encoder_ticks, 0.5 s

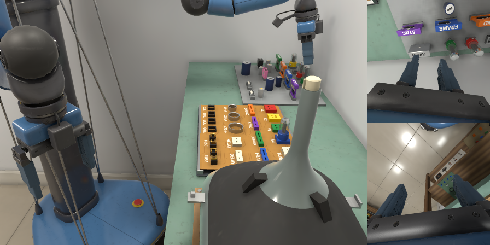R joints 17 -9 121 0 -113 -9, 357 -301 862, 0 0 -100, 14 99 0, 94. L joints 31 29 74 4 -91 -19, 577 498 879, 21 4 -98, -20 98 0, 40. Torso joints 698. Base. Camera 782 -547 1221, -48 72 -51, 84 55 -2
2246,1950,3426,2051,767,1946,94,2405,2378,2889,2099,1012,1831,40,698,0,0,2048

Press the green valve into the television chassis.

2246,1951,3425,2051,768,1945,94,2471,2446,2734,2108,1080,1727,40,698,0,0,2048
